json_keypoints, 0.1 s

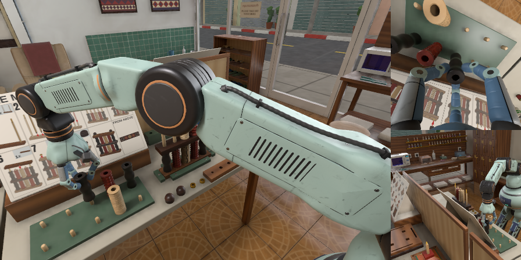R 571 349 941, -2 0 -100, 15 99 0, 28, tips 0 -22 146, 19 11 146, -19 10 146. Base. Camera 31 322 1360, 69 -50 -53, -59 -80 -2
{"arm": {"points": [572.5, 349.2, 1061.3, 567.2, 325.3, 941.4, 574.1, 372.4, 941.2], "thumb": [0.0, -22.2, 146.2], "index": [18.8, 10.6, 145.6], "middle": [-18.8, 10.5, 145.9]}, "base": [0.0, 0.0, 0.000]}

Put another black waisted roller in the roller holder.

{"arm": {"points": [573.7, 350.3, 1054.9, 568.1, 332.6, 935.2, 572.8, 364.8, 934.7], "thumb": [0.0, -9.5, 141.1], "index": [5.1, 1.7, 138.7], "middle": [-4.5, 0.9, 138.8]}, "base": [0.2, 0.0, 0.000]}
